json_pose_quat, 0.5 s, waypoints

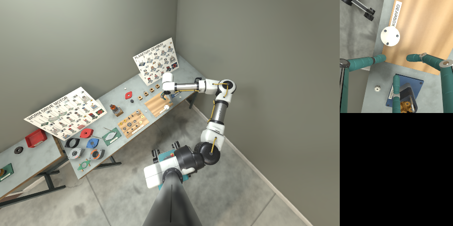R 557 -175 78, 1 0 -100, 99 10 1, 49, tips 0 -31 200, 26 15 200, -26 15 200. Base. Camera 86 -27 1012, 34 -12 -93, -33 -94 0
{"arm": {"position": [0.557, -0.175, 0.078], "rotation": [0.004, 0.669, 0.743, 0.002], "gripper": 0.049, "thumb": [0.000, -0.031, 0.200], "index": [0.026, 0.015, 0.200], "middle": [-0.026, 0.015, 0.200]}, "base": [0.000, 0.000, 0.000]}

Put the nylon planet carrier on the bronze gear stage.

{"arm": {"position": [0.514, -0.139, 0.050], "rotation": [-0.002, 0.616, 0.787, -0.001], "gripper": 0.057, "thumb": [0.000, -0.035, 0.200], "index": [0.030, 0.018, 0.200], "middle": [-0.030, 0.018, 0.200]}}
